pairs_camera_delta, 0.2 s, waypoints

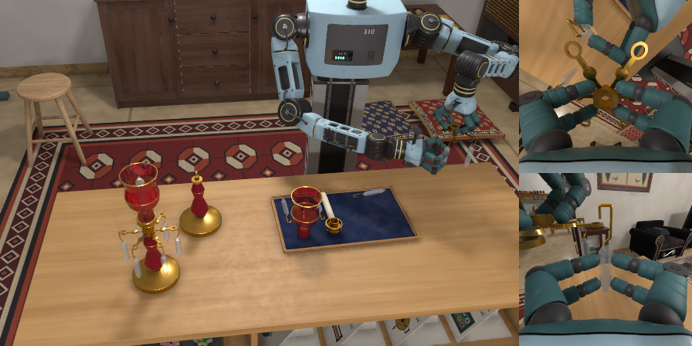R 573 -48 1532, 97 15 -19, -25 60 -76, 11, tips 19 -14 108, 19 14 108, -19 14 108, -19 -14 108. L 592 -127 1561, -1 79 62, -73 -43 54, 22, tips 19 19 109, 19 -19 109, -19 -19 109, -19 19 109. Base. Camera 1118, 1 -78 -62

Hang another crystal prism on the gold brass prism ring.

R: position x=+15 y=+1 z=+1 rotation rx=-0.6 ry=+0.5 rz=-0.5 grip=-11 thumb thumb_x=+0 thumb_y=+2 thumb_z=+0 index index_x=+0 index_y=-3 index_z=-1 middle middle_x=+0 middle_y=-3 middle_z=-1 ring ring_x=+0 ring_y=+3 ring_z=-1 | L: position x=+0 y=+0 z=+0 grip=-15 thumb thumb_x=+0 thumb_y=-7 thumb_z=-4 index index_x=+0 index_y=+13 index_z=-10 middle middle_x=+0 middle_y=+13 middle_z=-9 ring ring_x=+0 ring_y=-12 ring_z=-8 | base forward=+0 left=+0 turn_left=+0.0
